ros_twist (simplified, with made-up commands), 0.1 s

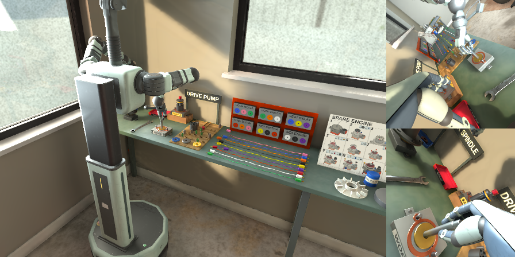R 404 -21 883, 3 1 -100, 94 33 3, 7, tips 13 29 105, 20 50 106, 5 47 105, -8 37 46. L 518 207 1013, 0 0 -100, -7 100 0, 81, tips 13 10 103, 18 -89 104, 3 -89 105, -11 -90 102. Base. Camera -927 -934 1638, 79 40 -46, 46 -89 2

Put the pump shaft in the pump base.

right_twist: {linear: {x: 0.000, y: 0.000, z: 0.000}, angular: {x: 0.00, y: 0.00, z: 0.00}}
right_gripper: {position: 0.007}
right_thumb: {thumb_x: 0.000, thumb_y: -0.030, thumb_z: 0.000}
right_index: {index_x: 0.000, index_y: 0.022, index_z: -0.008}
right_middle: {middle_x: 0.000, middle_y: 0.021, middle_z: 0.000}
right_ring: {ring_x: 0.000, ring_y: 0.000, ring_z: 0.000}
left_twist: {linear: {x: 0.000, y: 0.000, z: 0.000}, angular: {x: 0.00, y: 0.00, z: 0.00}}
left_gripper: {position: 0.081}
left_thumb: {thumb_x: 0.000, thumb_y: 0.000, thumb_z: 0.000}
left_index: {index_x: 0.000, index_y: 0.000, index_z: 0.000}
left_middle: {middle_x: 0.000, middle_y: 0.000, middle_z: 0.000}
left_ring: {ring_x: 0.000, ring_y: 0.000, ring_z: 0.000}
cmd_vel: {linear: {x: 0.000, y: 0.000}, angular: {z: 0.00}}
